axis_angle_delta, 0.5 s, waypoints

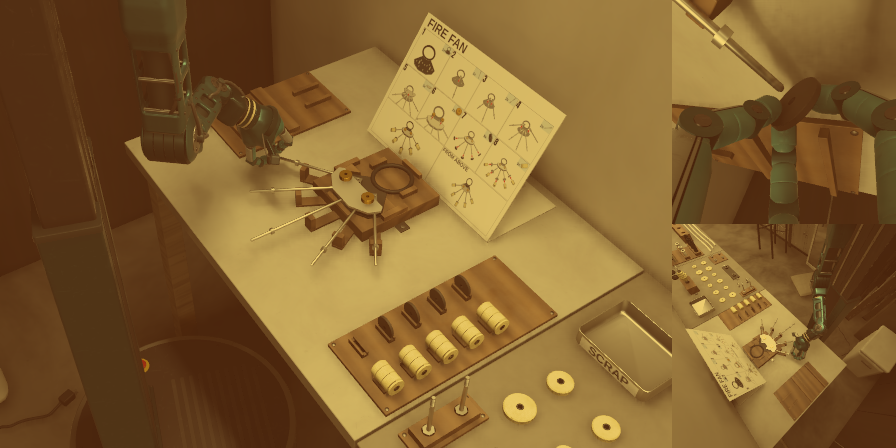R 294 254 53, 28 35 -90, -90 43 -12, 15, tips 0 -11 153, 24 14 152, -7 4 152. Base. Camera 13 -1200 1324, 20 67 -71, 96 -27 1

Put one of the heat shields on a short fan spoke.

position: 0.9 -0.7 -0.3; rotation: -0.66 -0.73 -0.18 2.8; gripper: 0.0; thumb: 0.0 1.0 -0.5; index: 0.0 0.0 0.0; middle: 0.6 -0.4 -0.4
base: 0.0 0.0 0.0
